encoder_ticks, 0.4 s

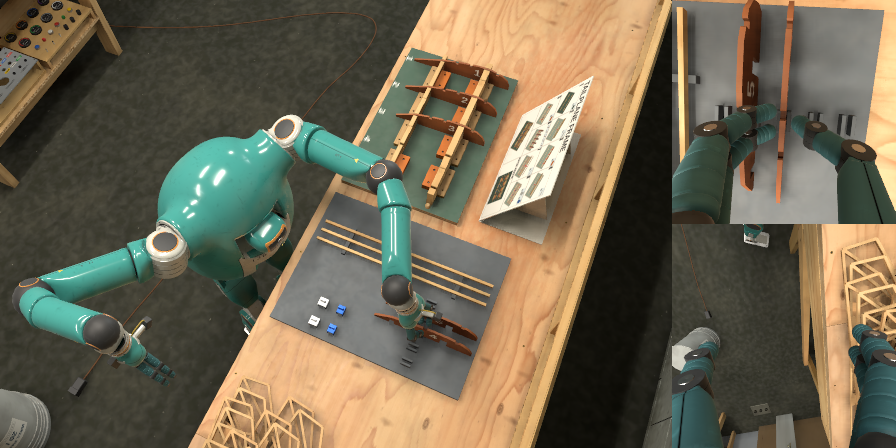R joints 101 131 -58 118 125 -110 10, 225 -455 236, 4 3 -100, 98 18 5, 126, tips 0 -75 146, 12 74 147, -12 74 147. L joints 115 35 -92 63 -87 81 -21, 636 94 82, 28 15 -95, 32 -95 -6, 14, tips 0 16 145, 12 -15 147, -12 -15 146. Torso joints 468. Base. Camera 880 -369 1681, -35 30 -89, 73 68 -6
3198,3537,1393,3391,3471,793,2159,126,0,-75,146,12,74,147,-12,74,147,3352,2449,1006,2760,1055,2974,1812,14,0,16,145,12,-15,147,-12,-15,146,468,0,0,2048

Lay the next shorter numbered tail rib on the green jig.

3198,3538,1393,3391,3471,793,2159,126,0,-75,146,12,74,147,-12,74,147,3335,2450,1000,2774,1044,2957,1826,14,0,16,145,12,-15,147,-12,-15,146,468,0,0,2048
